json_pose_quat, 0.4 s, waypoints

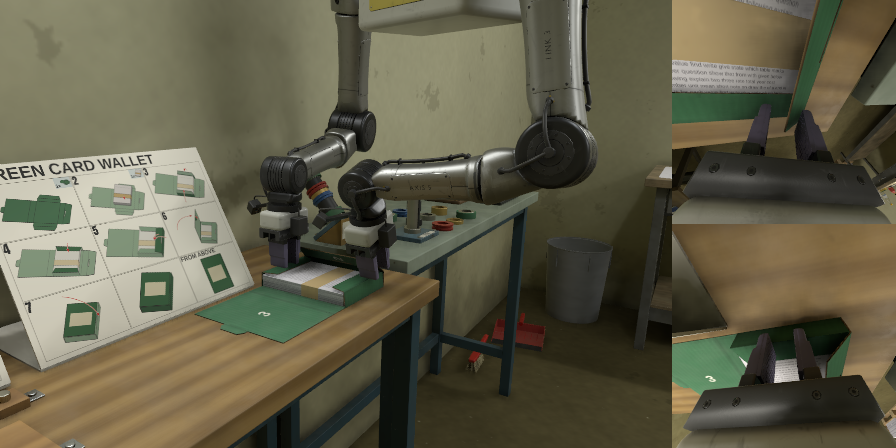R 262 -140 43, 0 0 -100, -91 -41 0, 26. L 146 11 49, -25 -12 -96, -88 -38 28, 32. Base. Camera 737 812 363, -52 -82 -23, -85 53 1
{"right": {"position": [0.262, -0.140, 0.043], "rotation": [0.002, -0.839, 0.545, -0.002], "gripper": 0.026}, "left": {"position": [0.146, 0.011, 0.049], "rotation": [0.119, 0.827, -0.544, -0.074], "gripper": 0.032}, "base": [0.000, 0.000, 0.000]}

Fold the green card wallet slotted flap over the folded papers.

{"right": {"position": [0.261, -0.141, 0.038], "rotation": [0.001, -0.838, 0.545, -0.001]}, "left": {"position": [0.149, 0.016, 0.041], "rotation": [0.071, 0.834, -0.545, -0.045], "gripper": 0.033}}
